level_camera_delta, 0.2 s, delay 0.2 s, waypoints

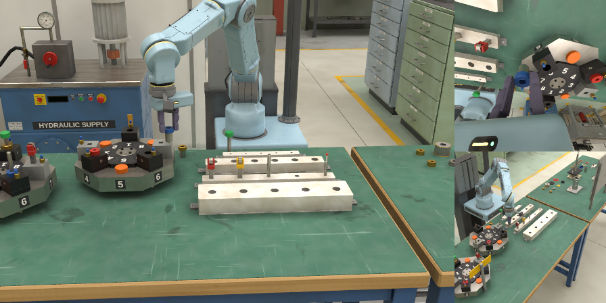R -165 469 1230, 0 100 -1, -88 -1 -47, 26. Base. Camera 655, 0 40 92, 100 0 0

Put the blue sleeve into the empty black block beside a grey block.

R440515512500500500487 B500500500
